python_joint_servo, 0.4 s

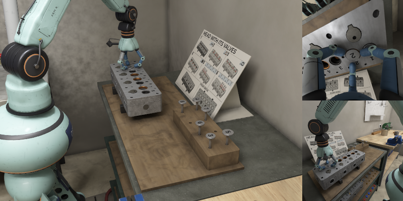R joints -36 30 102 -4 44 1, 403 296 125, -1 0 -100, 79 61 0, 40, tips 0 -28 132, 24 14 132, -24 14 132. Torso joints 313. Base. Camera 147 -1128 681, 21 86 -45, 97 -26 -4
arm.servo_j([-0.627, 0.529, 1.777, -0.066, 0.771, 0.010])
arm.gripper.move(0.040)
arm.move_thumb(0.000, -0.028, 0.132)
arm.move_index(0.024, 0.014, 0.132)
arm.move_middle(-0.024, 0.014, 0.132)
torso.move(0.313)
base.move(0.000, 0.000, 0.000)

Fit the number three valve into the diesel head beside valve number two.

arm.servo_j([-0.583, 0.463, 1.800, -0.059, 0.811, -0.020])
arm.gripper.move(0.043)
arm.move_thumb(0.000, -0.029, 0.132)
arm.move_index(0.026, 0.015, 0.132)
arm.move_middle(-0.025, 0.014, 0.132)
